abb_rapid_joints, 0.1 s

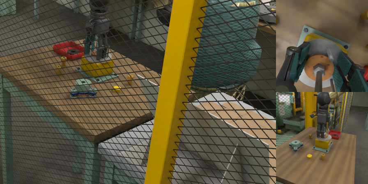R joints 148 22 30 107 -39 -59 39, 699 -148 104, 1 0 -100, 2 -100 0, 56. Torso joints 431. Camera 1785 897 726, -71 -53 -46, -64 76 12
MoveAbsJ [148.3,22.2,29.6,106.9,-39.4,-58.7,38.6], vmax, fine, tool0;
g_MoveTo 56.4;
Set_torso [431.3];

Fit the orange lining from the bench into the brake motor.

MoveAbsJ [148.0,22.1,29.5,106.9,-39.4,-58.4,38.7], vmax, fine, tool0;
g_MoveTo 45.6;
